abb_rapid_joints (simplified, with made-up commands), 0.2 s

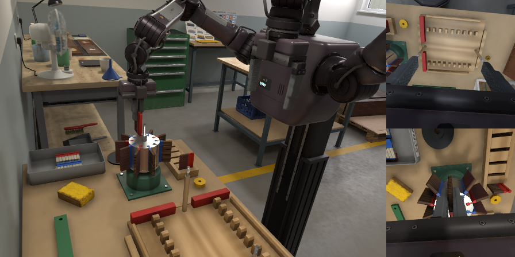R joints 122 27 -125 88 -71 29 58, 542 -166 221, 0 0 -100, -100 0 0, 7. L joints -3 146 35 115 -78 60 143, 375 239 424, 0 0 -100, 0 100 0, 110. Torso joints 778. Base. Camera 812 688 609, -45 -79 -43, -89 46 9
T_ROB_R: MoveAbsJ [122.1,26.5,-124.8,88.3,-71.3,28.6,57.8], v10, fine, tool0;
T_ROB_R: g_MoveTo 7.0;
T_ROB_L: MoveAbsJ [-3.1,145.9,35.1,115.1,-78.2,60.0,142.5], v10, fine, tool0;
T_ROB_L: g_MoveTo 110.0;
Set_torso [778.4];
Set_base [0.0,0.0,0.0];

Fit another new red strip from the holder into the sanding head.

T_ROB_R: MoveAbsJ [119.9,26.7,-125.0,88.5,-69.9,26.7,58.3], v100, fine, tool0;
T_ROB_R: g_MoveTo 0.0;
T_ROB_L: MoveAbsJ [-3.2,145.9,35.1,115.1,-78.2,60.0,142.5], v10, fine, tool0;
Set_base [0.0,0.1,0.0];
